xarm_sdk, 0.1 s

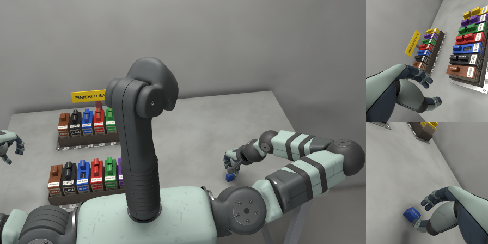R 443 -314 901, 0 0 -100, 97 26 0, 29, tips 12 18 104, 20 60 105, 5 60 105, -9 34 55. L 453 381 1074, 0 0 -100, -86 50 0, 30, tips 13 -18 105, 20 -60 105, 6 -60 105, -9 -34 56. Base. Camera -411 -7 1873, 76 -12 -64, -16 -99 0
right.set_servo_cartesian([443.0, -313.5, 901.3, -179.7, 0.1, 105.1])
right.set_gripper_position(308)
right.move_thumb(12.5, 18.0, 104.3)
right.move_index(19.8, 59.8, 105.3)
right.move_middle(5.0, 59.8, 105.1)
right.move_ring(-8.6, 34.0, 55.5)
left.set_servo_cartesian([452.8, 380.9, 1073.5, -179.8, -0.1, -120.2])
left.set_gripper_position(311)
left.move_thumb(12.7, -18.1, 104.7)
left.move_index(19.9, -60.4, 104.8)
left.move_middle(5.6, -60.1, 105.1)
left.move_ring(-8.7, -34.0, 55.6)
base.move(0.0, 0.0, 0.0)

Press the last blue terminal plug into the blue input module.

right.set_servo_cartesian([443.0, -313.5, 897.5, -179.7, 0.1, 105.1])
right.set_gripper_position(293)
right.move_thumb(12.5, 19.5, 104.3)
right.move_index(19.8, 58.3, 105.4)
right.move_middle(5.0, 58.3, 105.1)
right.move_ring(-8.6, 33.5, 55.0)
left.move_thumb(12.7, -17.6, 104.0)
left.move_index(19.9, -60.8, 104.8)
left.move_middle(5.5, -60.1, 105.1)
left.move_ring(-8.7, -34.2, 55.2)
base.move(0.0, -0.1, 0.0)
